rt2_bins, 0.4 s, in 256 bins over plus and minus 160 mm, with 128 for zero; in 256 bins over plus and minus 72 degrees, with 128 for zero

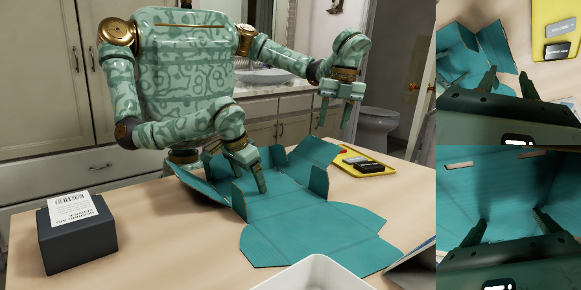R 474 -14 18, 0 38 -93, -100 0 0, 99. L 533 225 161, -4 -11 -99, 63 77 -11, 49. Base. Camera 1047 -460 372, -81 49 -33, 51 86 0

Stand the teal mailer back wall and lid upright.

0 128 128 128 128 128 128 26 163 75 99 131 125 90 70 128 128 128
